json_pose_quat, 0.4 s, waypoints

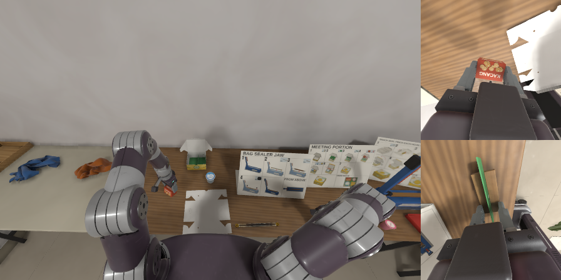R 278 -578 819, 0 1 -100, -99 -14 0, 34. L 417 239 917, 0 -1 -100, -52 -85 1, 61. Base. Camera 25 0 1674, 72 2 -69, 2 -100 0
{"right": {"position": [0.278, -0.578, 0.819], "rotation": [0.002, -0.756, 0.655, 0.004], "gripper": 0.034}, "left": {"position": [0.417, 0.239, 0.917], "rotation": [0.004, 0.963, -0.269, 0.000], "gripper": 0.061}, "base": [0.000, 0.000, 0.000]}

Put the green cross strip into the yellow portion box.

{"right": {"rotation": [0.002, -0.756, 0.655, 0.003], "gripper": 0.000}, "left": {"position": [0.417, 0.238, 0.917], "gripper": 0.055}}
